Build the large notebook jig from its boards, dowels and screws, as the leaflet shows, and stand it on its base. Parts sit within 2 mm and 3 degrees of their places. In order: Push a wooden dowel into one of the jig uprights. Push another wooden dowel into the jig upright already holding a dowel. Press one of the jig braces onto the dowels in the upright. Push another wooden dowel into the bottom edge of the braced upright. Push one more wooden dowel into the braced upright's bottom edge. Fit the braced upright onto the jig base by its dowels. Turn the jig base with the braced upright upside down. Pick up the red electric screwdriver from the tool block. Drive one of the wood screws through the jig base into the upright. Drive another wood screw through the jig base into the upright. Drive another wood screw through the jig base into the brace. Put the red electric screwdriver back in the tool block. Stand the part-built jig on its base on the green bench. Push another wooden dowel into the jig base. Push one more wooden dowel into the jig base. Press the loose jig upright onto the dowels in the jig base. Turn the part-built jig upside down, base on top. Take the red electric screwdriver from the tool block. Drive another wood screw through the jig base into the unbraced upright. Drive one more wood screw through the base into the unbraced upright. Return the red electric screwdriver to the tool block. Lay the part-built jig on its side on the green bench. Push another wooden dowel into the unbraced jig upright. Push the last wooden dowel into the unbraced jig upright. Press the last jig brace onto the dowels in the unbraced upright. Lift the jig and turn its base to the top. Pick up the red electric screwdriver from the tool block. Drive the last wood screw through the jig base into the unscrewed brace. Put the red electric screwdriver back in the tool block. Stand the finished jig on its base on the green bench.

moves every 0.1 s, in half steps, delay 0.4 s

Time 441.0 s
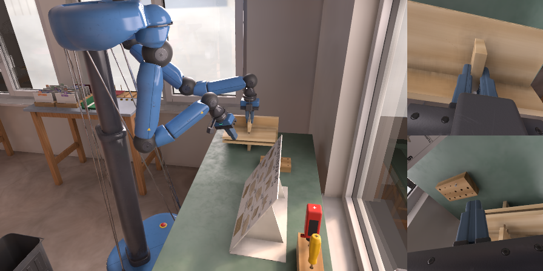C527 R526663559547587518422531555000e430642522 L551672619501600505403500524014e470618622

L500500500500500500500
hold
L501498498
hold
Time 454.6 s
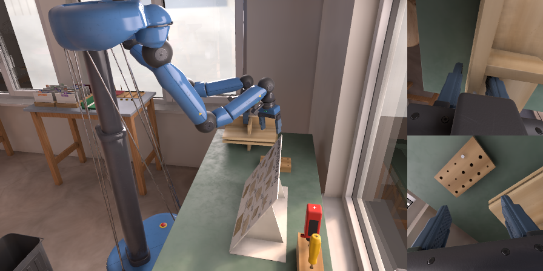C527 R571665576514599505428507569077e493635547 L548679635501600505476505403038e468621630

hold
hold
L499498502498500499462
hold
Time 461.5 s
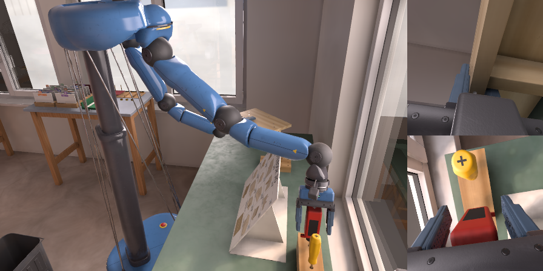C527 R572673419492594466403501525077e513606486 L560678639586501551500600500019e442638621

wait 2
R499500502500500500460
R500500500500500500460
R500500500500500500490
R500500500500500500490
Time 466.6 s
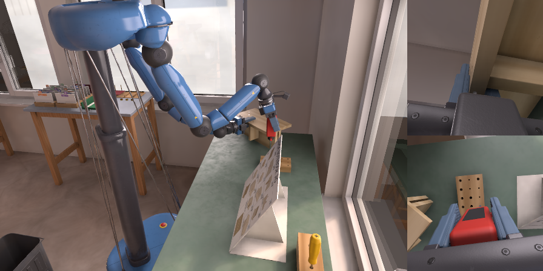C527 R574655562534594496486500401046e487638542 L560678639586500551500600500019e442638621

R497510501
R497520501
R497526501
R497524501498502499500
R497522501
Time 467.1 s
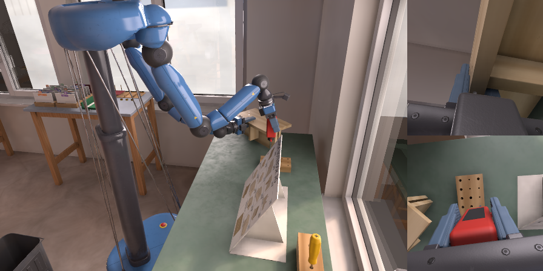C527 R574656562534594496486501401046e487638542 L560678639586500551500600500019e442638621

R497514501
R498506499
hold
hold
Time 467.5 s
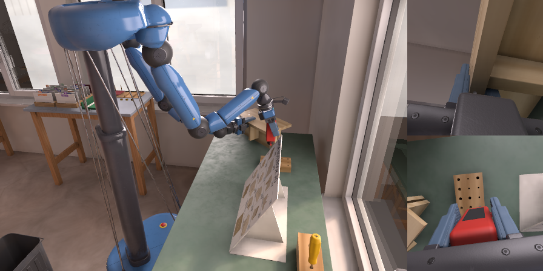C527 R574662562534594495485500401046e484639542 L560678639586500551500600500019e442638621

R499498502
hold
hold
hold
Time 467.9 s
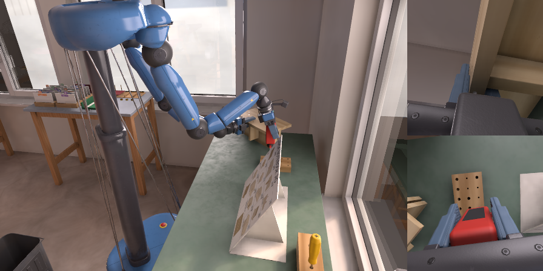C527 R574664562534594495485500401046e484639541 L560678639586500551500600500019e442638621

R500500500
R498504499
R497504501
R497506501
R498506499
R498504499
R500506500
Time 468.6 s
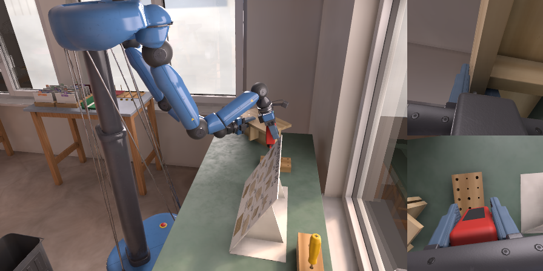C527 R574664562534594495485500401046e483640541 L560678639586500551500600500019e442637621

R500508500499500502500
hold
hold
hold
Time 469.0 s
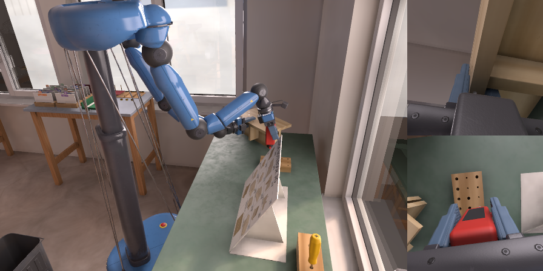C527 R573665562535594495485500401046e483640541 L560678639586500551500600500019e442637621

hold
hold
hold
hold
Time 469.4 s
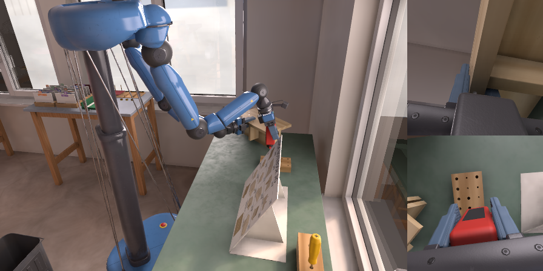C527 R574665562534594495485500401046e483640541 L560678639586500551500600500019e442637621

hold
hold
R497504501
R499498502
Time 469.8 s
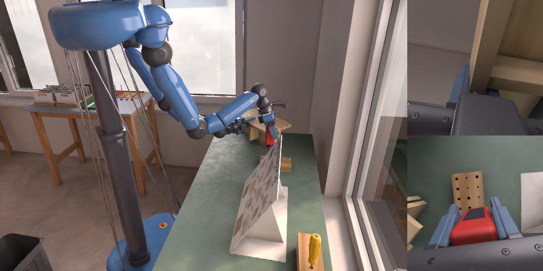C527 R574665562534594495485500401046e483640541 L560678639586500551500600500019e442638621

R500486500
R500470500500498500500
R500458500
R500456500
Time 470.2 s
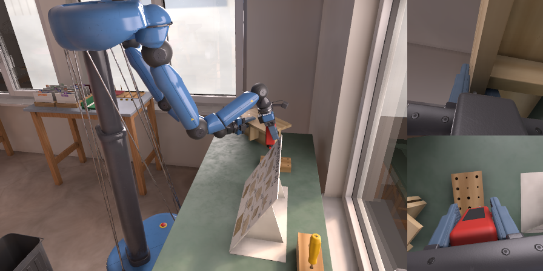C527 R573665562534594495485500401046e483640541 L560678639586500551500600500019e442638621

R499464502
R499474502
R500486500
hold
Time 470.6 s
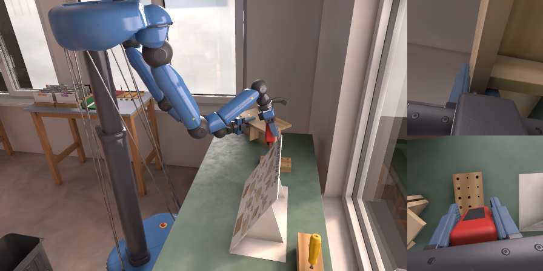C527 R573658562534594495486500401046e486638542 L560678639586500551500600500019e442638621

hold
hold
R494492508496494498500
R486486520493486496500
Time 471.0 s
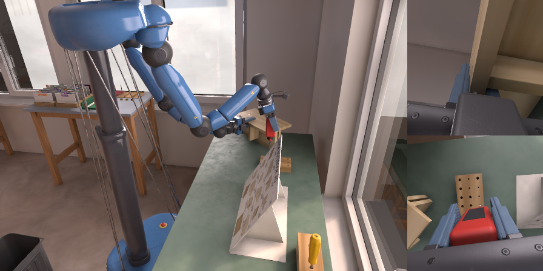C527 R574654562534594495486500401046e487638543 L560678639586500551500600500019e442638621

R479478541496478500500
R474468559503472504500
R467458573510472503500
R459452580515476501500
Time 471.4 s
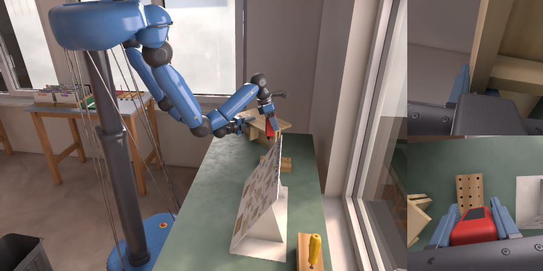C527 R572653564536593494491497400046e486638543 L560678639586500551500600500019e442638621

R452442577513480491500
R446438571509480482500
R448438572505480478500
R454440577500482478500
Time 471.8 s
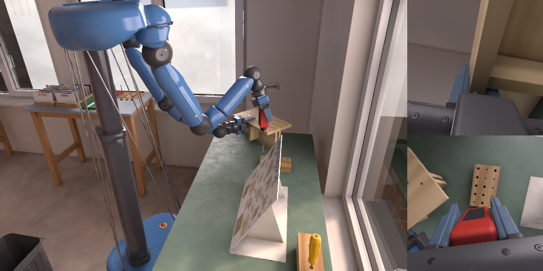C527 R565645579534594507511503401046e487637547 L560678639586500551500600500019e442638621

R468446585496482482500
R485456591494480490500
R505468595491482500500
R521478596491484509500
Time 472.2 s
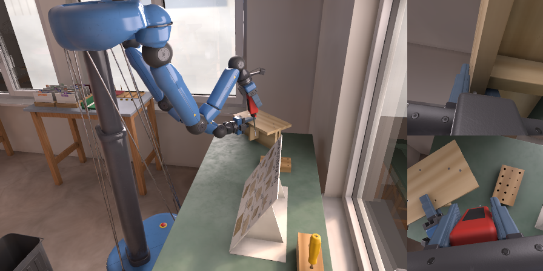C527 R554631595547587516526504404046e482638553 L560678639586500551500600500019e442638621

R533490593492486516500
R541498586494488521500
R539508569494492521500
R532514548496494516500
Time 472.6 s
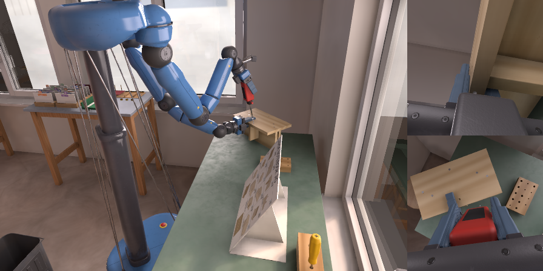C527 R554624616546587517539497408046e488631567 L560678639586500551500600500019e442638621

R518514527499496511500
R507510508
R502506501
hold
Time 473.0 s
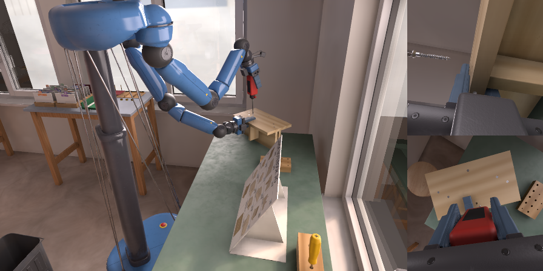C527 R562626632532594515546499411046e498618577 L560678640586500551500600500019e442638621

hold
hold
hold
hold
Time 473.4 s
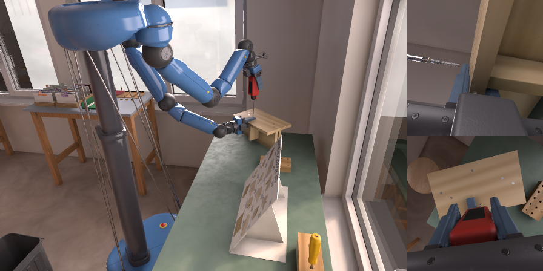C527 R563628633530594515547500411046e499618578 L560678640586500551500600500019e442638621

hold
R499502497
R499506497
R497508496501500498500
R496508498
R498508499
R500506500
R500508500
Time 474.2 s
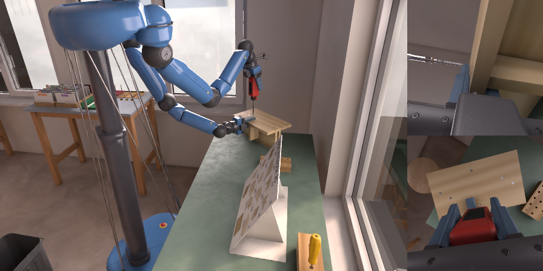C527 R563629633530594515546500411046e498619577 L560678640586500551500600500019e442638621

R498508499
R498510499
R500514500
R500498500 L500496500
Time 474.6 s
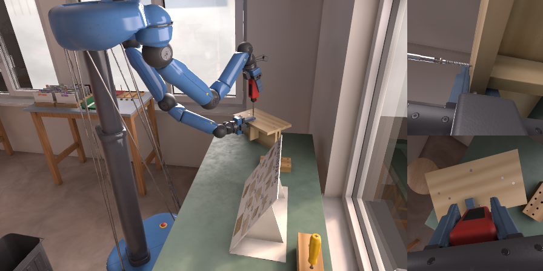C527 R563631633531594516546500411046e497620576 L560678640586500551500600500019e442638621

L502496501499500502500
hold
hold
hold
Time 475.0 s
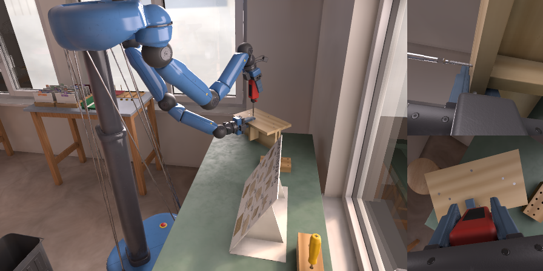C527 R563632632530594516547500411046e497620576 L560678639586499551501600500019e442638621

hold
R497496501
R496494500502500501500
R496496500
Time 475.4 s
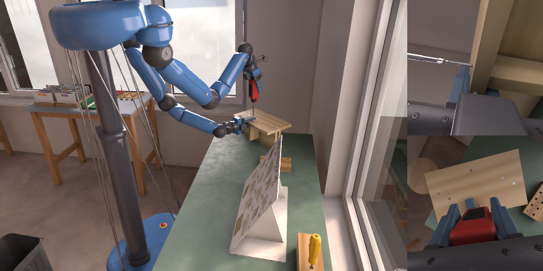C527 R563632633530594516546500411046e497620576 L560678640586500551500600500019e442638621

R498500499
R498504499
R496506498
R496508498
